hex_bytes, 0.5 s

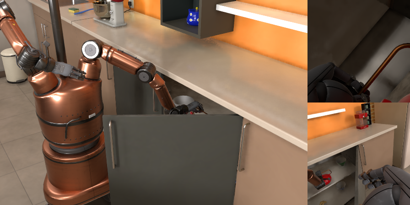R -363 585 1440, 25 57 78, 92 12 -38, 81, tips 13 -10 103, 18 89 104, 3 90 105, -11 90 102. L 282 1057 1916, 68 65 35, -57 76 -30, 0, tips 12 -36 104, 17 -41 104, 3 -39 103, -11 -38 102. Camera 1685, -1 46 89, 100 2 0

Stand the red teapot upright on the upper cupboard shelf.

8008008008008008000008008008008008008008008008008008008007F283D8AA80D814810FFF800800800800800800800800800800800800
